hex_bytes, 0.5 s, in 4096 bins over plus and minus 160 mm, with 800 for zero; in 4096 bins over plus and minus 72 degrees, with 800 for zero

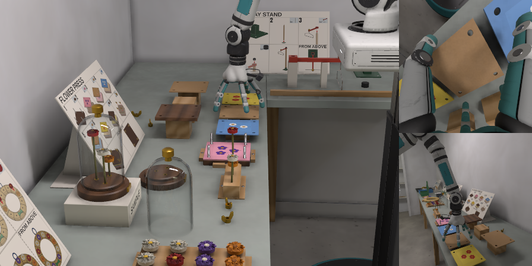R 126 667 2063, 0 100 0, -100 0 10, 158, tips 0 -90 147, 113 -36 129, 53 73 147, -53 73 147, -113 -36 129. Base. Camera 730, -1 35 94, 100 1 0

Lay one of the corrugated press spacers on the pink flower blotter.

824802909800800800004800800800800800800800800800800800800800800800800800800
